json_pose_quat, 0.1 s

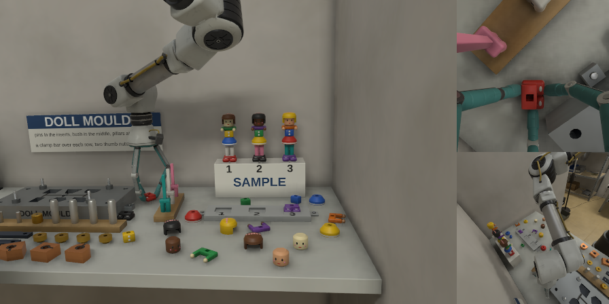R 528 -319 16, 0 0 -100, -4 100 0, 31, tips 0 -22 199, 19 12 199, -18 11 199. Base. Camera -541 -339 344, 96 -20 -20, -21 -98 -3
{"arm": {"position": [0.528, -0.319, 0.016], "rotation": [0.000, 0.020, -1.000, 0.000], "gripper": 0.031, "thumb": [0.000, -0.022, 0.199], "index": [0.019, 0.012, 0.199], "middle": [-0.018, 0.011, 0.199]}, "base": [0.000, 0.000, 0.000]}

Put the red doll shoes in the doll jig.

{"arm": {"position": [0.528, -0.320, 0.070], "rotation": [0.001, 0.033, -0.999, 0.000], "gripper": 0.016, "thumb": [0.000, -0.016, 0.198], "index": [0.011, 0.006, 0.197], "middle": [-0.011, 0.006, 0.197]}}
